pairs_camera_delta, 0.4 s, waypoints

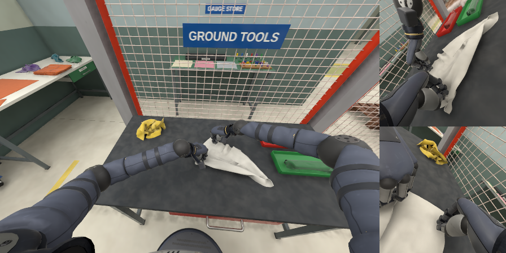R 151 91 774, -2 69 72, -69 -53 48, 0, tips 15 38 126, 21 48 125, 4 47 126, -12 47 122, -28 49 110. L 59 179 690, 3 69 72, -75 49 -44, 0, tips 16 -54 118, 25 -54 124, 4 -51 123, -12 -51 121, -28 -53 109. Base. Head 5 45. Camera 1478, 0 -71 -71

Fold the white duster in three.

R: position x=+0 y=+1 z=+2 thumb thumb_x=+3 thumb_y=+29 thumb_z=-12 index index_x=-2 index_y=-13 index_z=-6 middle middle_x=+1 middle_y=-7 middle_z=-4 ring ring_x=+0 ring_y=+0 ring_z=+0 little little_x=+0 little_y=+0 little_z=+0 | L: position x=-1 y=+1 z=+0 rotation rx=-0.1 ry=-0.1 rz=+0.1 thumb thumb_x=-1 thumb_y=+11 thumb_z=+7 index index_x=-4 index_y=+3 index_z=+1 middle middle_x=+0 middle_y=+1 middle_z=+2 ring ring_x=+0 ring_y=+4 ring_z=+0 little little_x=+0 little_y=+3 little_z=+0 | base forward=+0 left=+0 turn_left=+0.0
